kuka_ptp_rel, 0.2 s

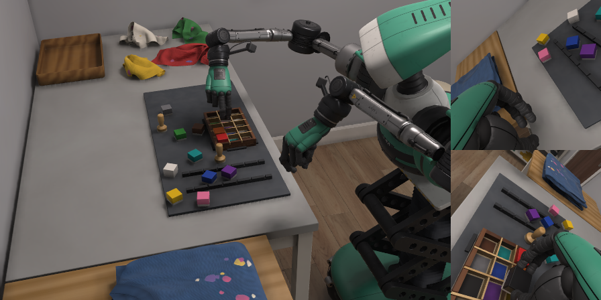R joints 125 69 -92 89 126 -80 -58, 558 -295 893, 2 1 -100, 20 98 1, 27, tips 15 25 124, 24 67 126, 6 67 125, -10 41 57, -21 41 52. L joints 151 50 -100 130 89 -83 80, 464 94 942, -2 0 -100, -100 1 2, 15, tips 15 -32 125, 24 -62 126, 6 -62 125, -10 -40 66, -21 -39 59. Torso joints 92. Base. Camera 860 1093 1721, -17 -81 -56, -97 24 -4

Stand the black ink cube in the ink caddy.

R: PTP_REL {A1 -1.18, A2 4.50, A3 1.33, A4 4.82, A5 1.38, A6 -3.70, A7 -5.05}
R: GRIP(12.3)
L: PTP_REL {A1 -0.03, A2 -0.05, A3 -0.02, A4 -0.06, A5 -0.02, A6 0.02, A7 -0.01}
L: GRIP(15.5)
